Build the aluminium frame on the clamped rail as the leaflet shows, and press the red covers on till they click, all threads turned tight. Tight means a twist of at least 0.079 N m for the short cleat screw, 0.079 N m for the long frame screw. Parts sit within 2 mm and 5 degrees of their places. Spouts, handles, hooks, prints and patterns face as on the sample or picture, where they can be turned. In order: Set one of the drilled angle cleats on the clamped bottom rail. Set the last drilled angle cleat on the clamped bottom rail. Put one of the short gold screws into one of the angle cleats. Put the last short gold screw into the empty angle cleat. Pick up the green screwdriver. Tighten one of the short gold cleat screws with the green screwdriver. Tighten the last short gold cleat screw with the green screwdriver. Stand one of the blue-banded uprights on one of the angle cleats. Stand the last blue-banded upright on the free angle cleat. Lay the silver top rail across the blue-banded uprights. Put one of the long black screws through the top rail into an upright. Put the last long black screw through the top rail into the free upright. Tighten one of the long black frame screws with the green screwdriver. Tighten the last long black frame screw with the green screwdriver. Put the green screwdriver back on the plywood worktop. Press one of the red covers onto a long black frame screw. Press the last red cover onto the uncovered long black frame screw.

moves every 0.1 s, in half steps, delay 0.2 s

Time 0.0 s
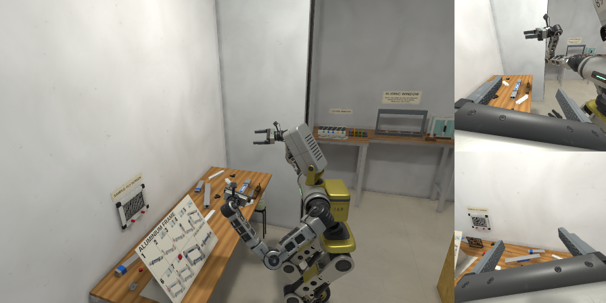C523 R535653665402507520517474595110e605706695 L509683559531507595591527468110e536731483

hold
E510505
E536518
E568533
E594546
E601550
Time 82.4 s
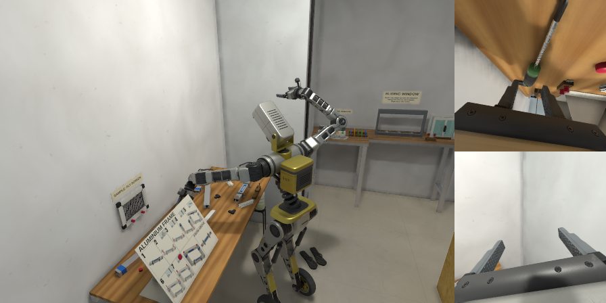C523 R595596737446507584580474554110e676641680 L407754622457567439582500443046e454685596

L500510500
L500522500
L500530500
L500532500
L500530500
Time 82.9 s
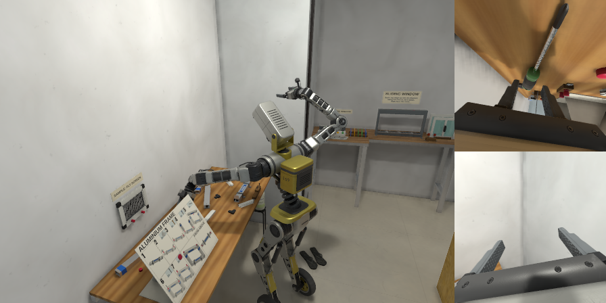C523 R595596737446507584580474554110e676641680 L407759622457567439582500443046e455687597

L500524500
L500514500501502498500
hold
L500498500500500500500
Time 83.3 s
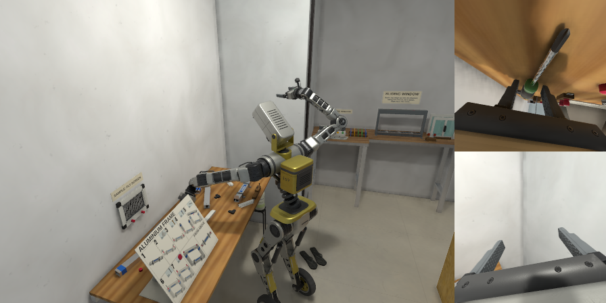C523 R595596737446507584580474554110e676641680 L407763622457567439582500442046e456690598

hold
L500500500500500500460
L500500500500500500460
L500500500500500500460
L500500500500500500490
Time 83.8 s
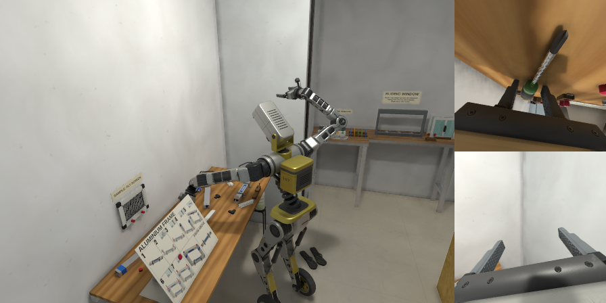C523 R595596737446507584580474554110e676641680 L407763622457567439582500442026e456690598

L500498500500500500490
L500492500500500500490
L500482500
L500474500
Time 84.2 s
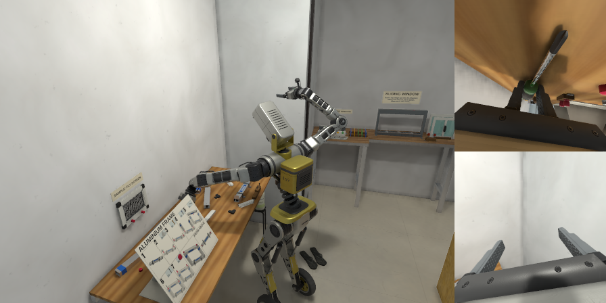C523 R594596737446507584580474554110e676641680 L407763622457567439582500442026e456690598

L500474500
L500480500
L500488500
hold
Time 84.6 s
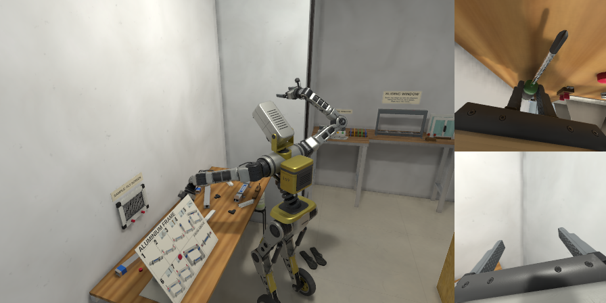C523 R595596737446507584580474554110e676641680 L407758622457567439582500442026e455687596

hold
hold
L500488500
L502476501
L508462506504500495500
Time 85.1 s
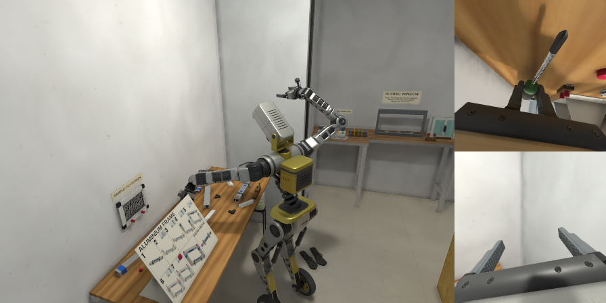C523 R594596737446507584580474554110e676641680 L407757622457567439582500442026e455686596

L516454512507500488500
L527460521514500478500
L536470528519500472500
L540474533520500470500
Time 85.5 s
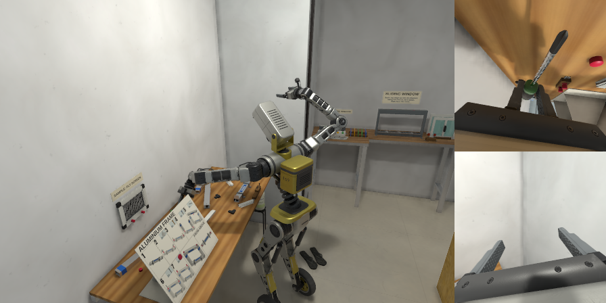C523 R595596737446507584580474554110e676641680 L410748625463574444581496442026e453681592

L543474533522500469500
L543474533522500469500
L541476532522500469500e500484487
L543474533523502470500
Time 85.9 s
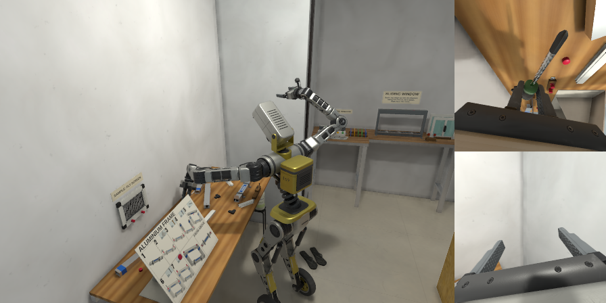C523 R595596737446507584580474554110e676641680 L419742632482589457579487441026e453678589

L541472535522500472500
L543474533520500470500
L543472533520500468500
L543472533520500467500
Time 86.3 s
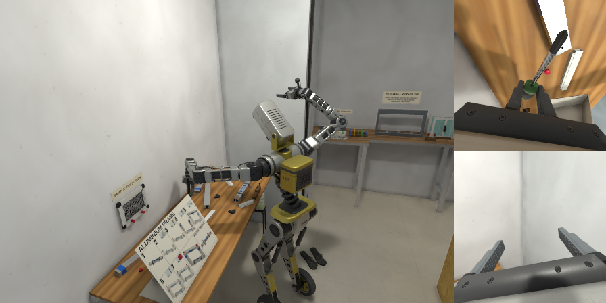C523 R595596737446507584580474554110e676641680 L427737638500596471576481438026e453676587

L543470533522498469500
L543470533519498469500
L541470532519498469500
L543468533520498468500
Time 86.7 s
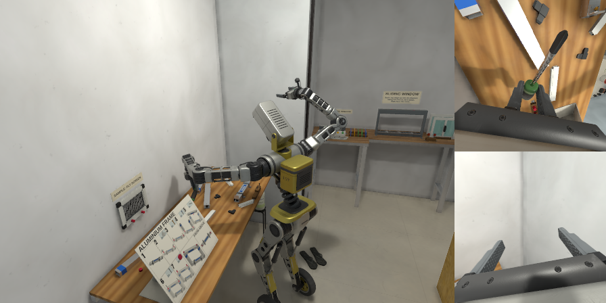C523 R595596737446507584580474554110e676641680 L437731645524596486571473435026e453676587

R500498500 L544468531519496466500
R500490500 L544468531517496468500
R501482498501496498460 L541466532517496468500
R505484491506488495460 L541466532516496467500
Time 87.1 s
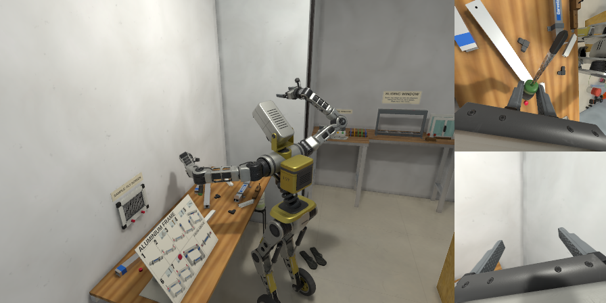C523 R595596737446507584580474554110e676640680 L446724652547588500565466432026e453678588

R509494485511478489460 L541466532516496467500
R513508483514472485485 L541464532516494467500
R513518483515470487500 L540464531516494467500
R512526481515470487500 L540464531516494467500
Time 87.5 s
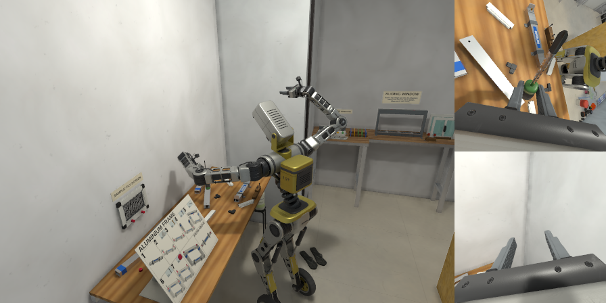C523 R596594734435506576570464562055e677646684 L456716660569571514557459429026e453680589

R512532479515470484500 L540466531514494465500e501512506
R512534479515470484500 L540464531514494465500e501514506
R510534477517470485500 L538462529514494465500e502516504
R507538478517470485500 L538462529514494465500
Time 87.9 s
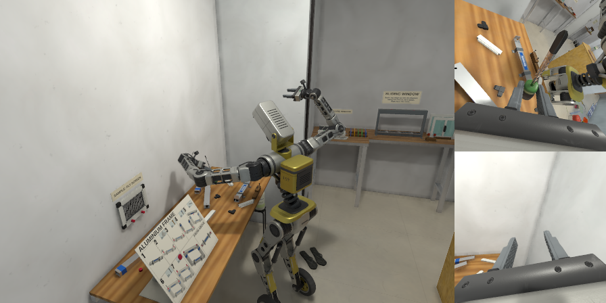C523 R599600730420505560550450571055e676661693 L465708667584549524549453426026e453683590

R503542477515470484500 L537462531514494465500
R496544476515470484500 L537464531513494464500
R488546473514470485500 L536462528513492464500
R478550473514470485500 L535462527511492466500
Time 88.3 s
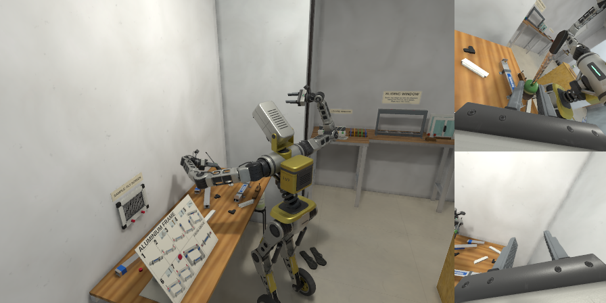C523 R600608725410508544530438573055e670673702 L472701673591527531540450423026e454688591

R469554471514470485500 L534462529511494466500
R452562470514472485500 L534462529510494465500
R436566471514474485500 L534462529510492465500
R424564471513476487500 L532462527510492465500
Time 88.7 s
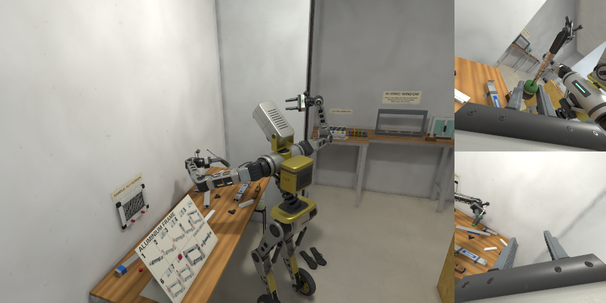C523 R593621718404515521504427569055e663683708 L481691680593496537529446421026e456694592

R418560472511478489500e488516506 L531462529510494465500
R413556475510480490500e500502500 L531462529510494465500
R409552477509482492500e503486500 L531462529508492463500
R406548481506484492500e497476508 L529462528508492463500
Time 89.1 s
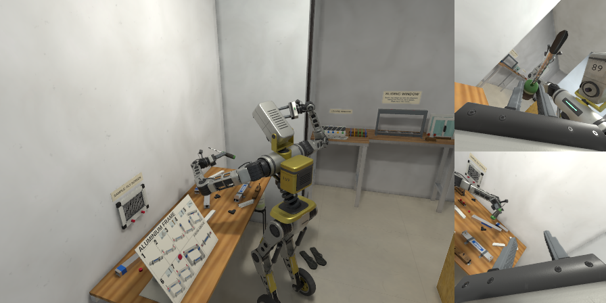C523 R575635712403523507486422561055e660686710 L488683686586469540519446418026e458701594

R405544485506486492500e465484529 L529464528508492463500
R404540487506488495500 L529466528507494465500
R403538485506488495500 L529464528507494465500e524536521
R401538484506488495500 L528464526508494463500e529538525
